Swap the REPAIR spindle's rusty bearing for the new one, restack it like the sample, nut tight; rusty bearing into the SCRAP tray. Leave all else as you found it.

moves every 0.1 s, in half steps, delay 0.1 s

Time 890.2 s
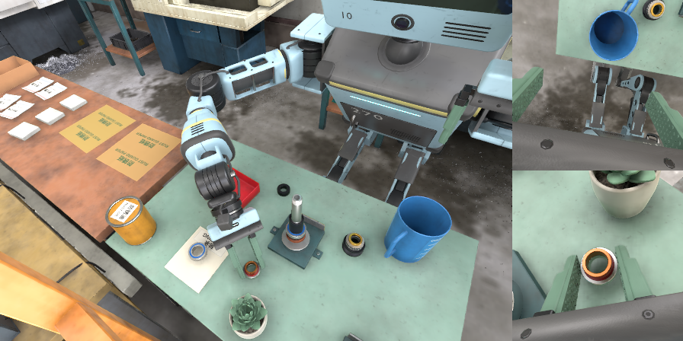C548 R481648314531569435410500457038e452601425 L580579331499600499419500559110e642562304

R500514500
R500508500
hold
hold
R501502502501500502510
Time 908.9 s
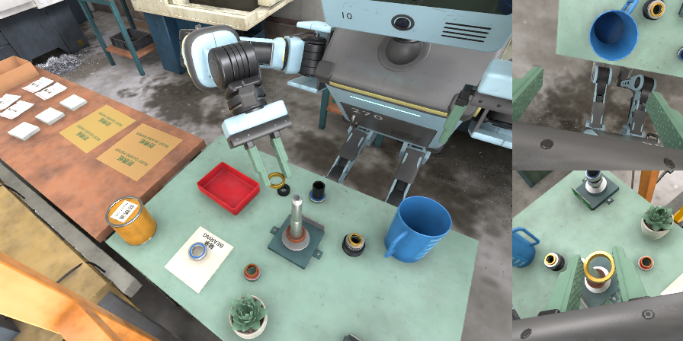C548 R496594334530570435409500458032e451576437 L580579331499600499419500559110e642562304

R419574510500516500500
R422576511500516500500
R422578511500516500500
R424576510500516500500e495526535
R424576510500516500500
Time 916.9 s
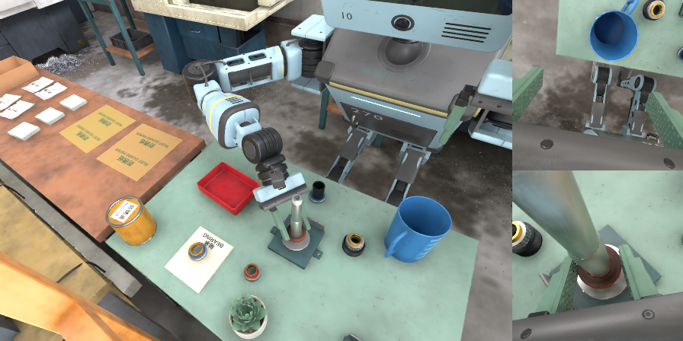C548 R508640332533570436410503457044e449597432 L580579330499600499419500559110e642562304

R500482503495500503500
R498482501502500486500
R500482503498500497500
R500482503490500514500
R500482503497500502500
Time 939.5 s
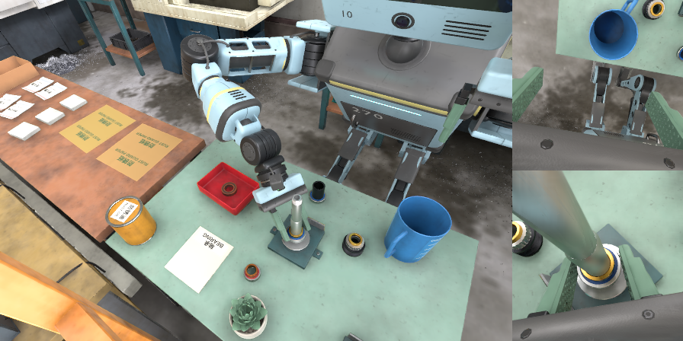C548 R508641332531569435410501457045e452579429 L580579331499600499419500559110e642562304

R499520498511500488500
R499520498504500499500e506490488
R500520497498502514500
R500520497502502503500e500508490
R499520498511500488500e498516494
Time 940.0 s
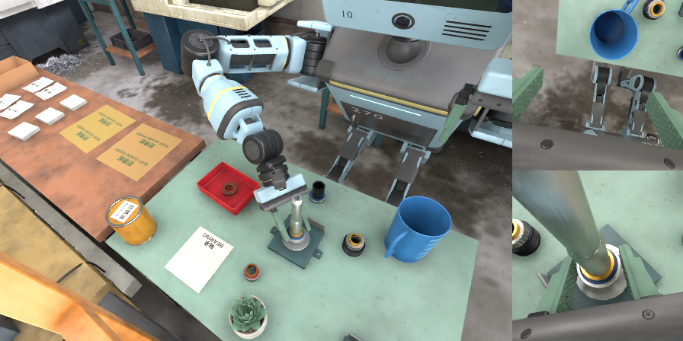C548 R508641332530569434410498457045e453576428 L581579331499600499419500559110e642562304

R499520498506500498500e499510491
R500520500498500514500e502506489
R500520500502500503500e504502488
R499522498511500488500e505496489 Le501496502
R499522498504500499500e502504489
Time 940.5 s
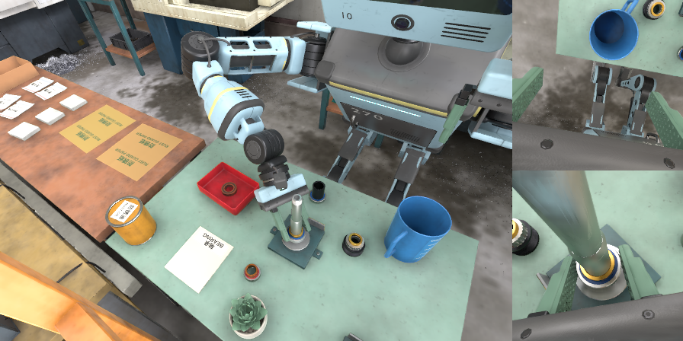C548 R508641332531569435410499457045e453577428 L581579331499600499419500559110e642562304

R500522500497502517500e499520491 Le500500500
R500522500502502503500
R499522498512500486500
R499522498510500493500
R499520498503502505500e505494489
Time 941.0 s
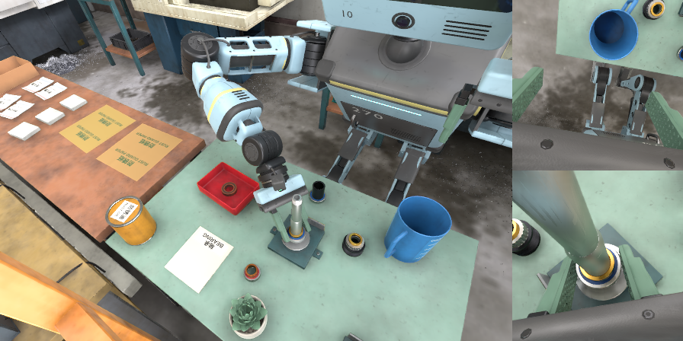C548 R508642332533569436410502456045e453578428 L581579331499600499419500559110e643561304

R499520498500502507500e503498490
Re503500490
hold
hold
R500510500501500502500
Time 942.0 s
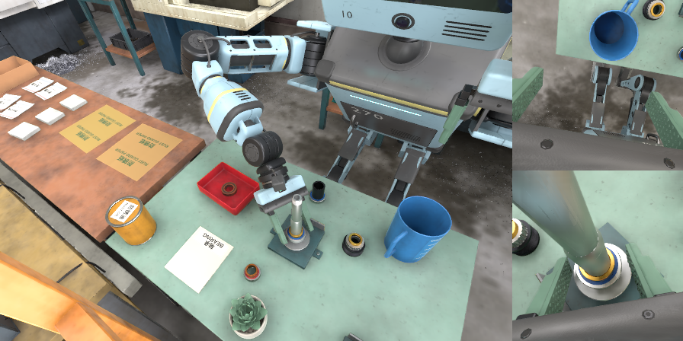C548 R508642332531569435410500457058e453576428 L580579331499600499419500559110e643561304

R495496511
R489492522e488512531
R481488543500498500500e480518555
R475488562500492500507e482506572 Le500500500
R481492570500480500500e485508576
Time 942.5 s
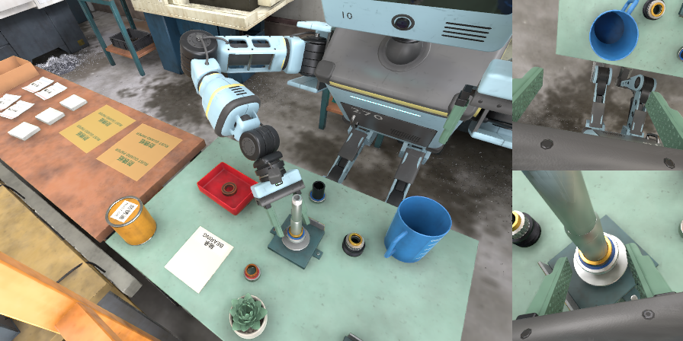C548 R506641337532569435410500457058e451578435 L580579330499600499419500559110e642562304

R489502571500470500500e484536575
R499508572500462500500e487560568
R517514579500450500500e489562561
R535514581500442500500
R552514571500444500500
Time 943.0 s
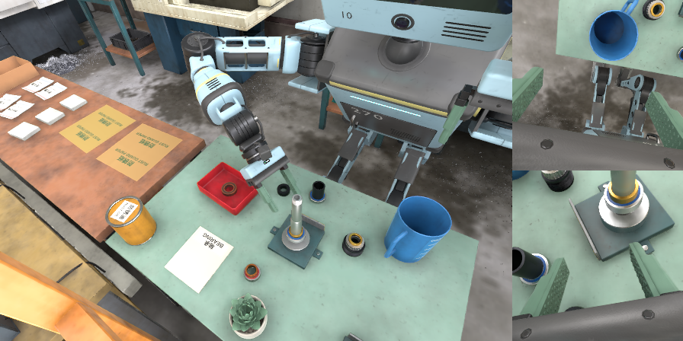C548 R504641357549569447427500432065e447588455 L580579331499600499419500559110e642562304

R559512556500452500500
R548510537501466502500
R528506522501478502500
R511502509
R504502502
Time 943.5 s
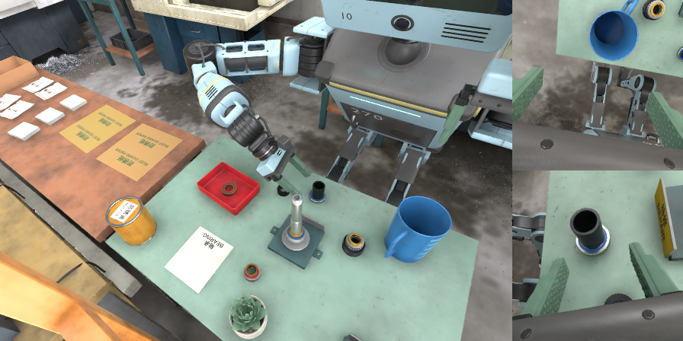C548 R516644370565570469457500410065e447593455 L580579331499600499419500559110e642562304

hold
hold
R505504497
R514508492
R528514488e501496470
R536520485e503494459
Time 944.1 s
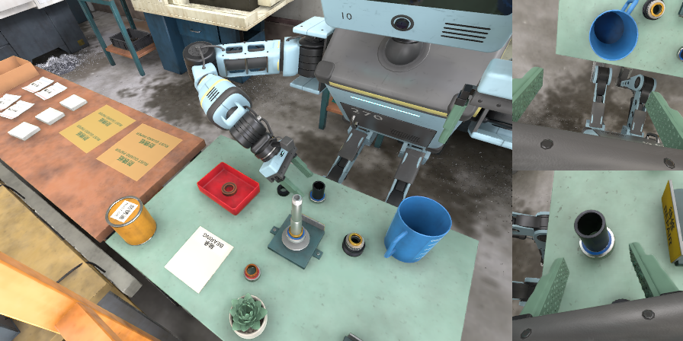C548 R518645370565570470458500409065e447593453 L580579331499600499419500559110e642562304

R536522485
R528522488500500500494
R519520492
R509516496
R503510498
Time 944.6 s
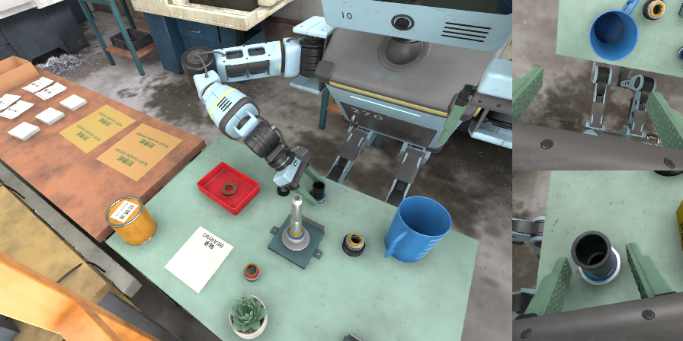C548 R526650366565570470459500409059e447593443 L580579331499600499419500559110e642562304

hold
R500500500
R500500500500500500491
hold
R500500500
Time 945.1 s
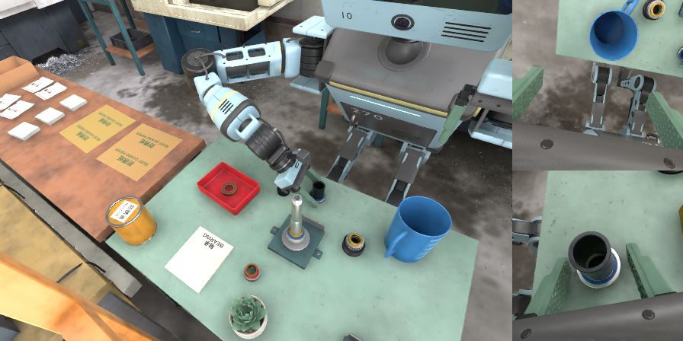C548 R527651366565570470458500409054e447594442 L580579331499600499419500559110e642562304

hold
R500500500500500500496
hold
R500500500500500500496
hold
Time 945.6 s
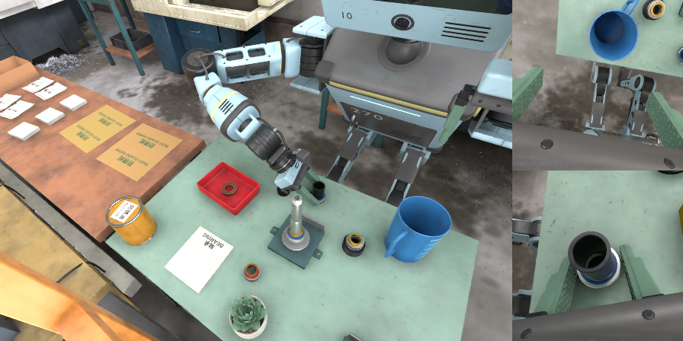C548 R527651366565570470458500409046e447594442 L580579331499600499419500559110e642562304

R500500500500500500490
R501500502500500500490
R501500502500500500490
hold
hold
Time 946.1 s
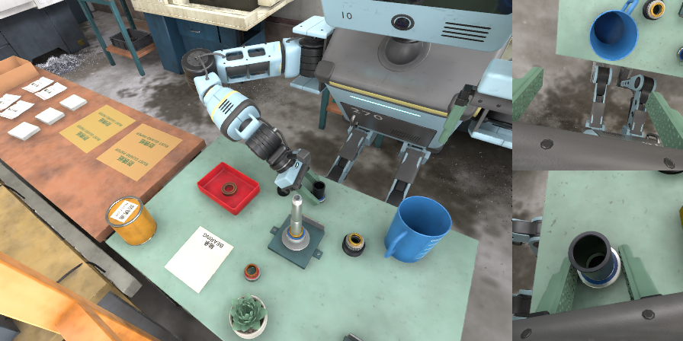C548 R527651366565570470458500409044e447594442 L580579331499600499419500559110e642562304

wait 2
R500492500
R499482498
R499464498
R497448495500504500500
R492430486500512500500
R488418476499520498500e502452513
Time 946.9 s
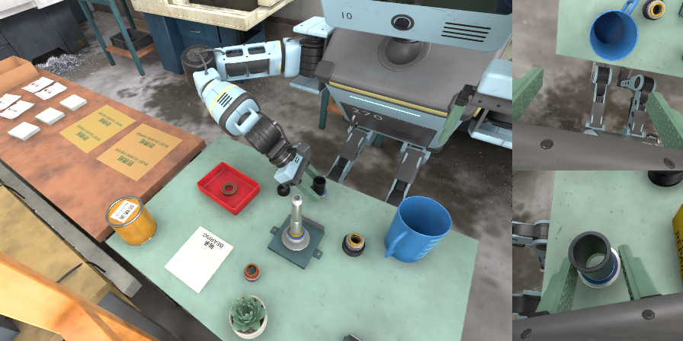C548 R527644366565570470457500410044e447591443 L580579331499600499419500559110e642562304

R483414468499528498500
R478414459500534500500
R476416456500538500500
R476416456500538500500e507462500
R476414456500538500500e506478491
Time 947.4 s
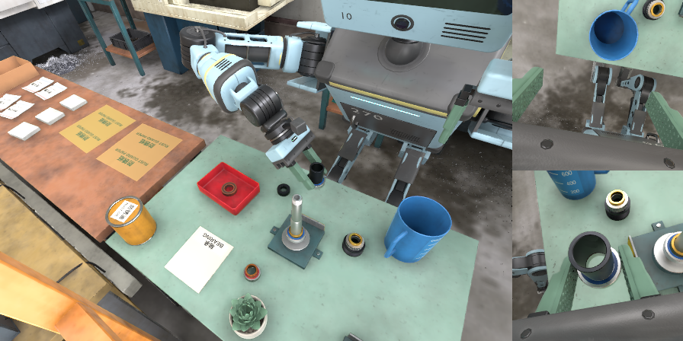C548 R522622356554570453435500424044e449577445 L580579331499600499419500559110e642562304

R473416455500538500500e505490482
R474426457500536500500e507486478
R476438458499532498500e508484477
R476458456497524500500e508492473
R474480452498516501500e508494470
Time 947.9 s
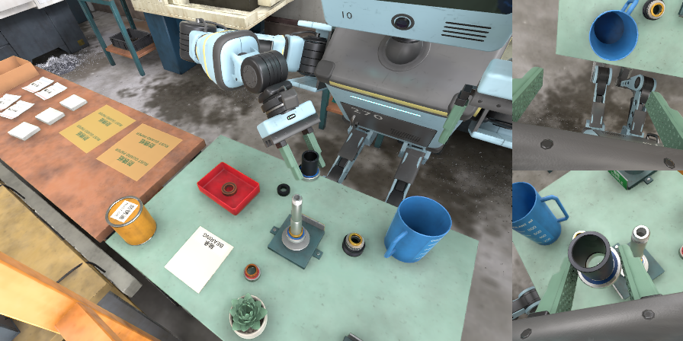C548 R515601345536570438413500450044e451572441 L580579331499600499419500559110e642562304

R474502452500508500500
R476512456
R481514467
R491508480
R497502492
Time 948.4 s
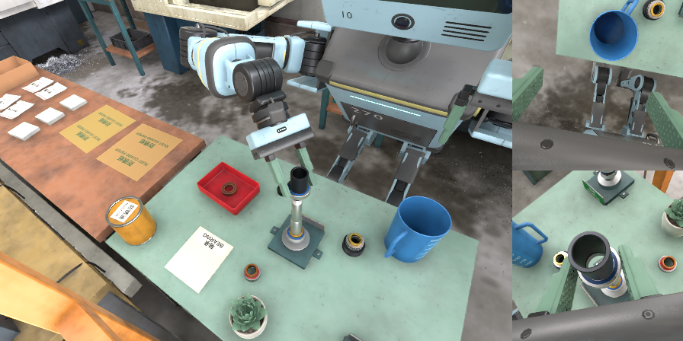C548 R508601333531570436410500457044e452573433 L580579330499600499419500559110e642562304

hold
hold
hold
R498508501
R498516501
R501522502
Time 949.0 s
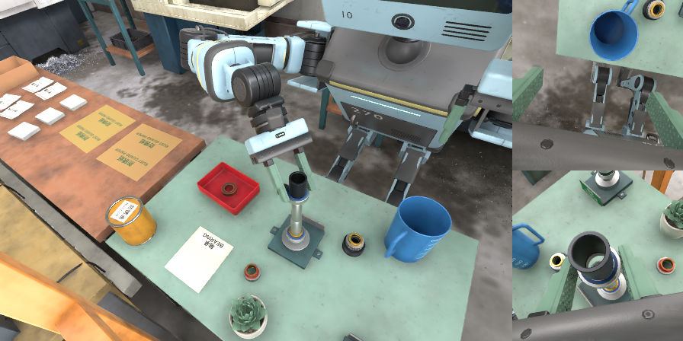C548 R508603332531570435410500457044e452574433 L580579331499600499419500559110e642562304

R501528502
R500540500
R500552500e496518501
R500566500e496524501
R500578500e494528499
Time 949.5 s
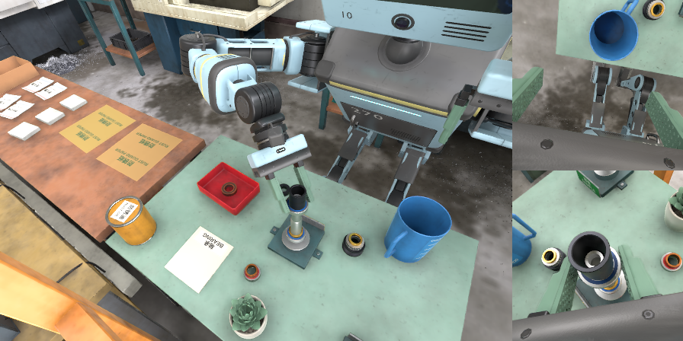C548 R508614332531569435410500457044e451578433 L580579331499600499419500559110e642562304

R500580500
R500572500
R500552500
R500534500
R500522500
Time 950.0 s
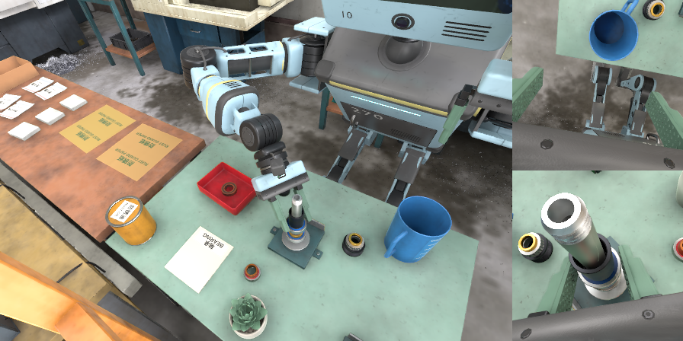C548 R508631332531570435410500457044e450586432 L580579331499600499419500559110e643562304

R500516497
R500516497505500494500
R500520497507500490500
R500516497501500504500
R500510497494500519500e503490490
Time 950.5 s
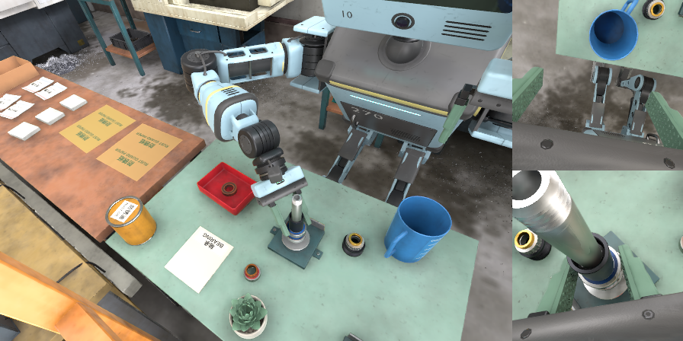C548 R508635332534570437410504457044e450589432 L580579331499600499419500559110e642562304

R500508497499500506500e503492493
R500506497507500485500e500502500
R500508497502500496500
R500508497493500515500
R500508497500502503500
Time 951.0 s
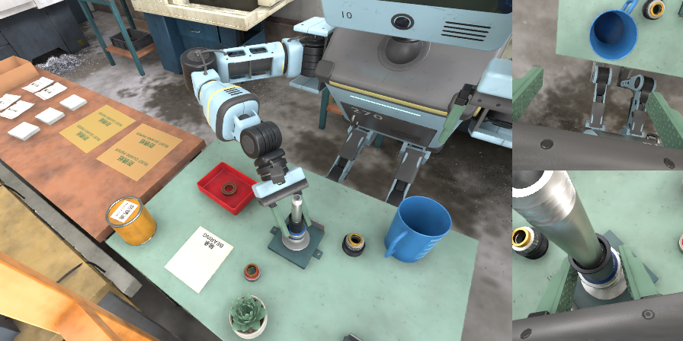C548 R508636332530570436410499457044e450588431 L580579331499600499419500559110e642562304

R500506497510502486500e502496496
R500506497503500498500
R500506497493500515500
R500506497500500503500
R500508497507500485500
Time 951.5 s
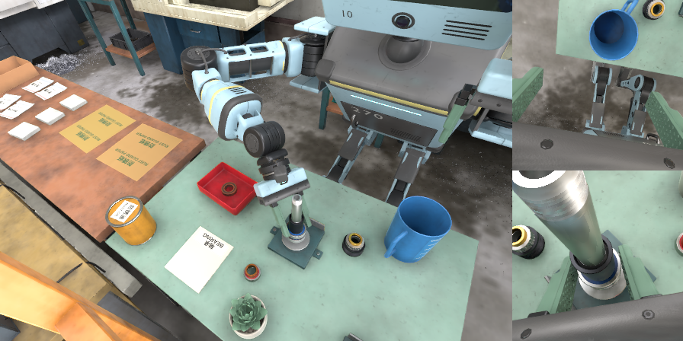C548 R508636332528570435410497457044e450587431 L580579331499600499419500559110e643561304

R500508497500500497500e502496496
R500510497495500513500e503488493
R500510497502500503500e503492493
R500512497508500487500
R500512497502500499500
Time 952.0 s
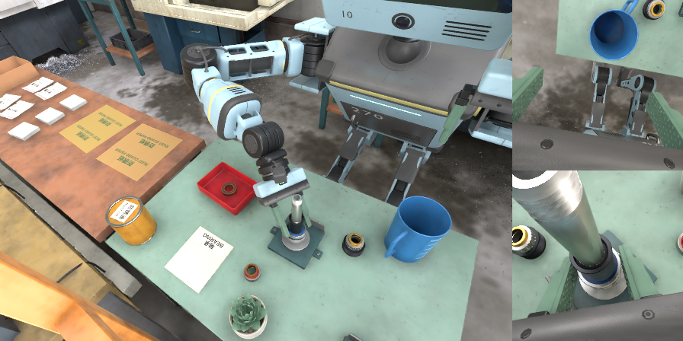C548 R508636332531570436410500457044e451585431 L580579331499600499419500559110e643562304

R500514497495500513500
R500514497501500502500
R500514497510500486500e500500497
R500516497503500498500e503494493
R500516497496500515500e503494490
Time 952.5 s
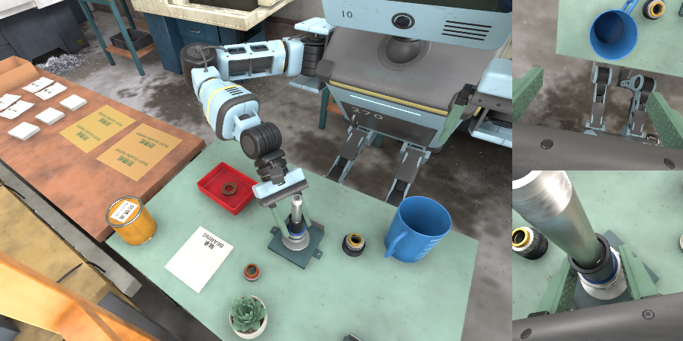C548 R508636332532570436410502457044e451585431 L580579331499600499419500559110e643562304

R500516497502500503500e505496489
R500518497510500486500
R500518497503500498500
R500520497498500514500
R500520497504500502500e503496490
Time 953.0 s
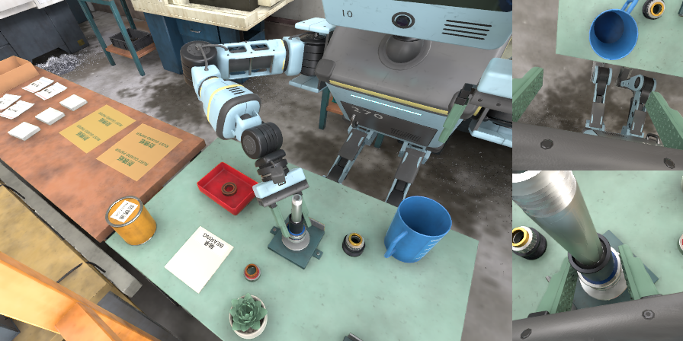C548 R508636332530569435410499457044e451584431 L580579331499600499419500559110e643561304

R500520497511500488500e501500494
R500520497504500499500e503500490
R500522497498500514500e505496487
R500522497504500502500e503498490
R500522497511500488500e501502494
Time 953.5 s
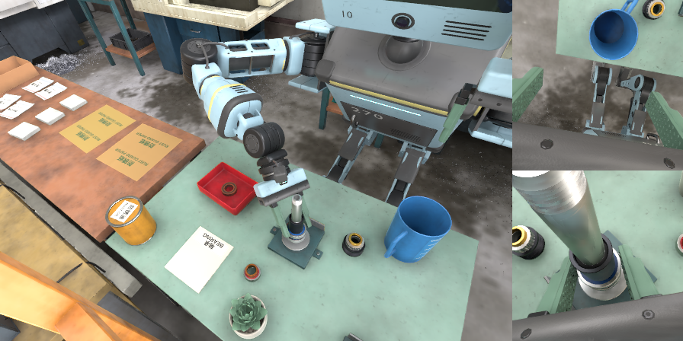C548 R508637332529569434410497457044e451582430 L581579331499600499419500559110e642562304

R500524497504500499500e503498490
R500524497498500514500e505494487
R500524497504500502500
R500526497511500488500
R500526497504500499500
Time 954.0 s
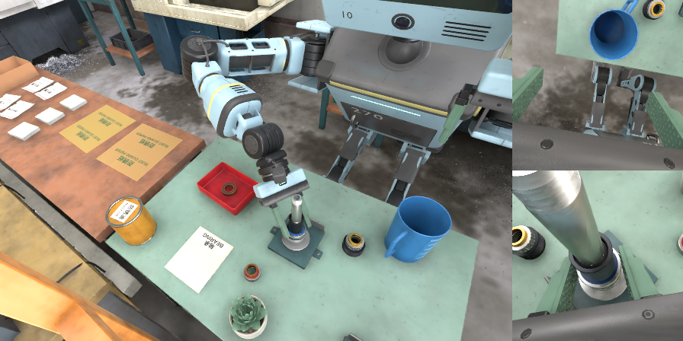C548 R508637332531569435410500457044e452580430 L581579331499600499419500559110e642562304

R500526497498500514500e505494487
R500526497501500509500
R499526498506500498500
hold
R500526497506500498500
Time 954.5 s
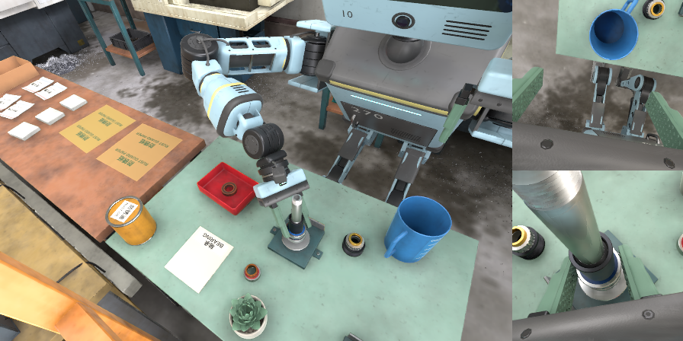C548 R508637332530569434410498457044e452579430 L581579331499600499419500559110e643562304

hold
hold
R499514498503500500500
R500504500500500500514
R500500500
hold
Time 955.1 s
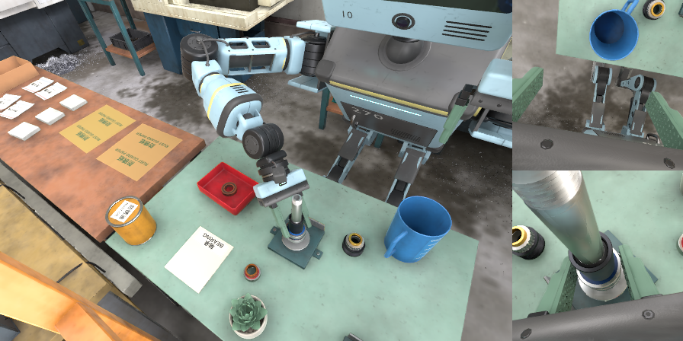C548 R508637332530569434410498457051e452579430 L580579331499600499419500559110e643562304

hold
hold
R496498508
R489494520
R481488535e493490542
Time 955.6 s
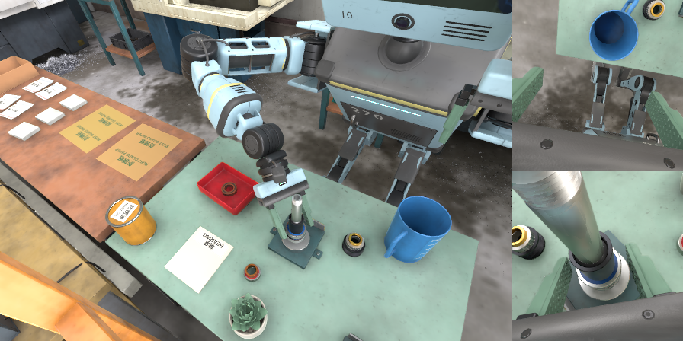C548 R508637332530569434410498457058e451579431 L580579330499600499419500559110e643561304

R471486545e490492556
R459494536e491500553
R447506518
R432514494
R422524477502500499500
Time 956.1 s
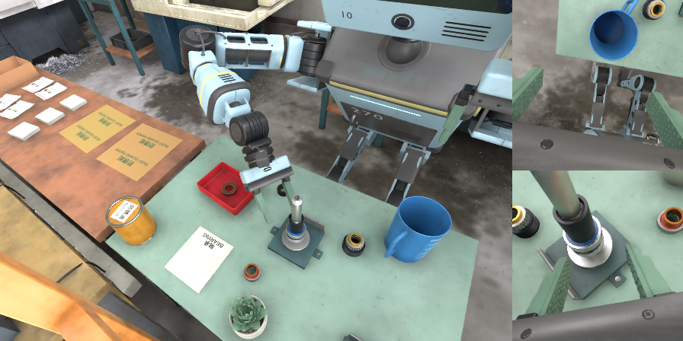C548 R499635341530569434410498457058e449579444 L580579331499600499419500559110e642562304

R424528455
R436530440
R454526435e506524447
R468522437500500500500e510518444
R481514452
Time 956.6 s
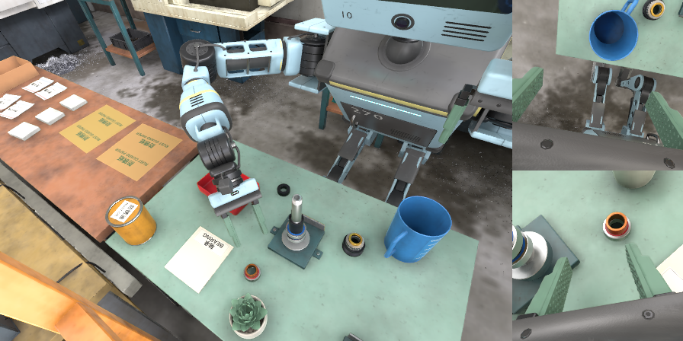C548 R481642329531569435410500457058e449587438 L580579331499600499419500559110e642561304

R488510469
hold
hold
R500500500
hold
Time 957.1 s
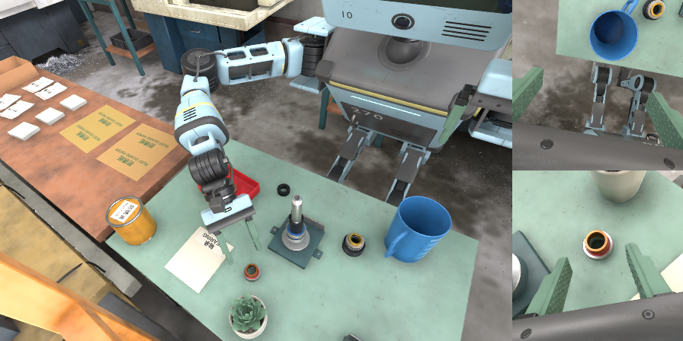C548 R478644321531569435410500457058e450589431 L580579331499600499419500559110e642562304

hold
R504506492
R509512481
R514520471
R516526464502500499495
R514526471
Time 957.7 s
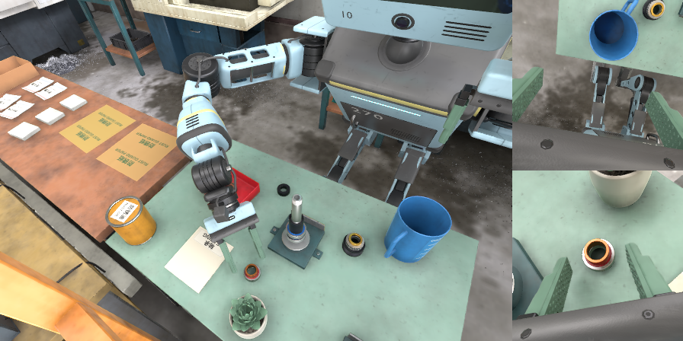C548 R480648317531569435410500457058e451590427 L580579331499600499419500559110e642562304

R508522484
R503510493
hold
hold
R501502502500500500491
hold
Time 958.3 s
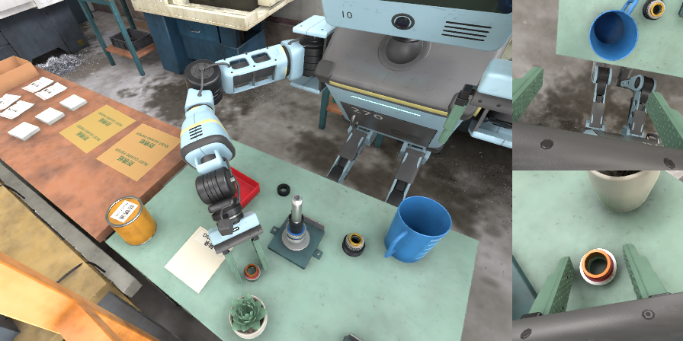C548 R481651313531570435410500457053e453593422 L580579331499600499419500559110e642562304

R500500500
hold
R500500500498500501496
hold
R500500500500500500500
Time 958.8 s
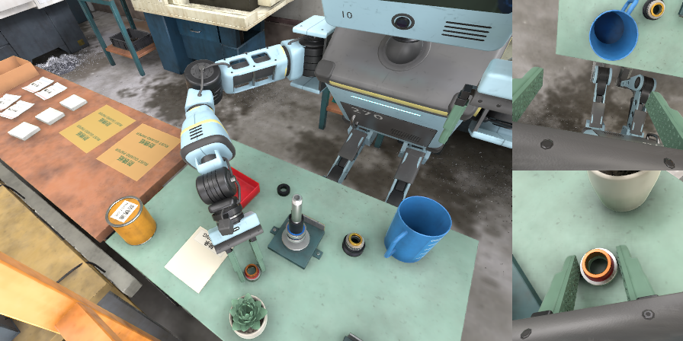C548 R481651314531569435410500457040e453593422 L580579331499600499419500559110e642562304

hold
R500500500500500500496
hold
R500500500500500500490
R500500500500500500490
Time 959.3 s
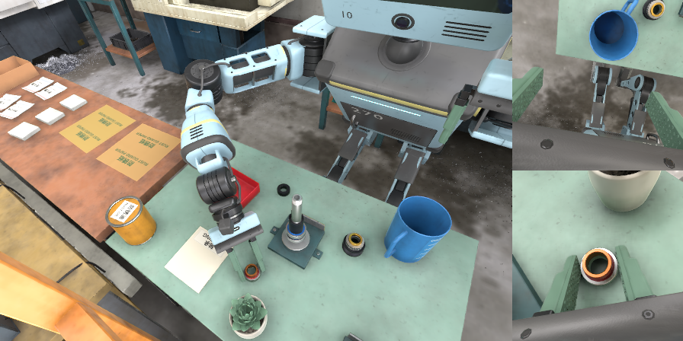C548 R481651314531569435410500457038e453593422 L580579331499600499419500559110e642562304

R500500500500500500490
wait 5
R500492500
R500482500
R500466500
R502450503
R507432507
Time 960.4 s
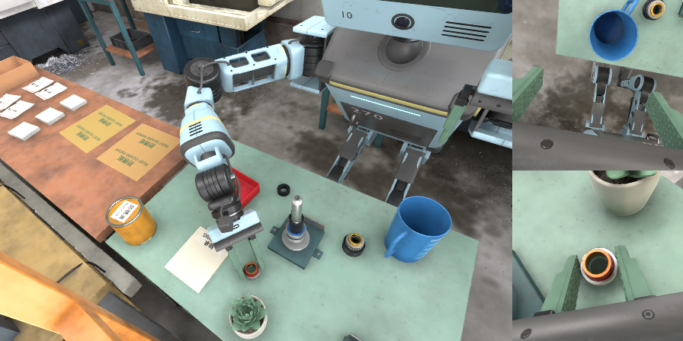C548 R481648314531569435410500457038e453591423 L580579331499600499419500559110e642562304

R515422511e501450512
R523416515
R529414521
R532414521
R532416521
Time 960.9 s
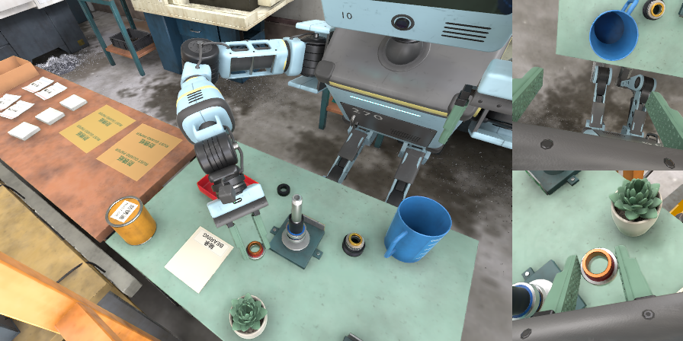C548 R486627317531569435410500457038e453579427 L580579330499600499419500559110e642562304

R532416521
R532418524
R533424523e503482510
R532438521e499498506
R533462523e499498506
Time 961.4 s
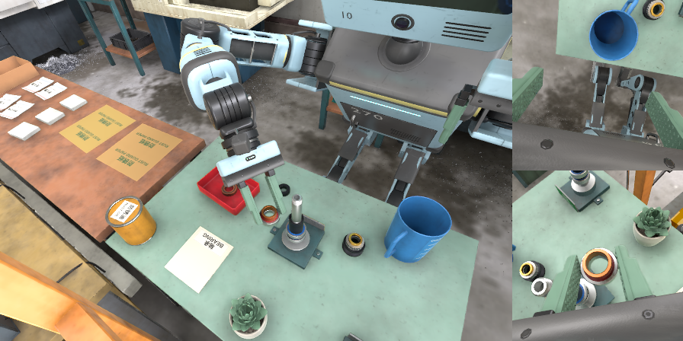C548 R495605323531569435410500457038e454569432 L580579331499600499419500559110e642562304

R538482527e497502507
R541500530e496508505
R540514528e496508505
R528514519
R518508512
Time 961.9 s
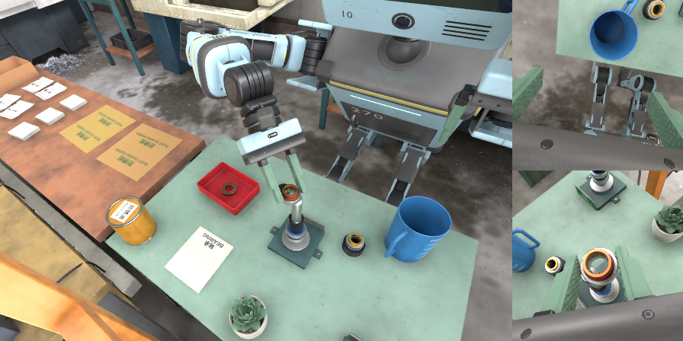C548 R505601330531569435410500457038e453570434 L580579331499600499419500559110e643561304

hold
hold
R500500500
hold
R500502500
R500508500
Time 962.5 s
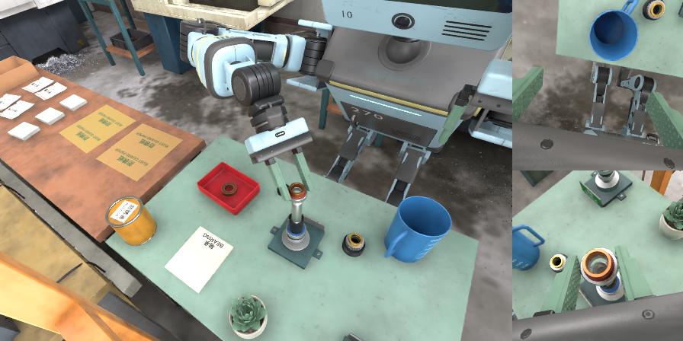C548 R508602332531569435410500457038e453570434 L580579331499600499419500559110e643561304

R501518502
R501528502
R500536500
R500552500
R500564500
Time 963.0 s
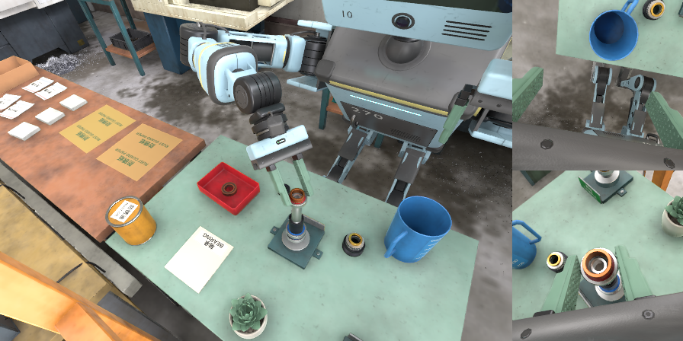C548 R508607332531569435410500457038e452573434 L580579331499600499419500559110e643561304

R500558500
R500542500e499510496
R502532499501500502500
R502528499
R500524500503500500500
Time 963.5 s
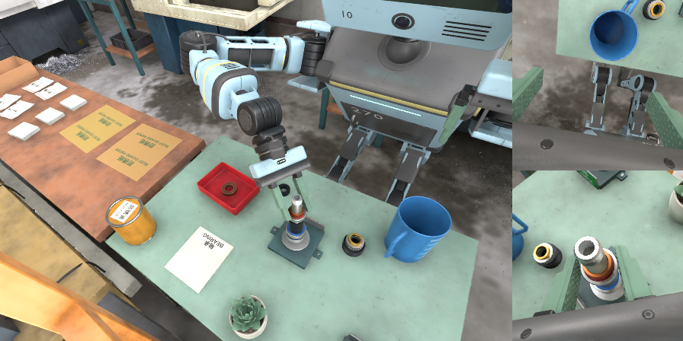C548 R508620332531569435410500457038e451577433 L580579331499600499419500559110e643562304

R499524498
R500522497
R500520497
hold
hold
